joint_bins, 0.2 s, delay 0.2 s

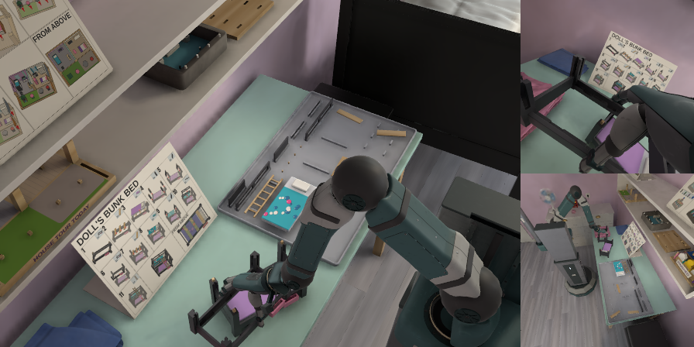R joints 78 40 129 -29 26, 186 -462 175, 27 -3 -96, -15 -99 -1, 96, tips 16 -15 122, 21 111 121, 4 110 125. Torso joints 757. Base. Camera 775 -33 1508, -56 -35 -75, -52 85 -1

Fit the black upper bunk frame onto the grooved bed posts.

145 130 125 129 129 252 128 128 128 128 128 128 128 128 128 128 128 128 128
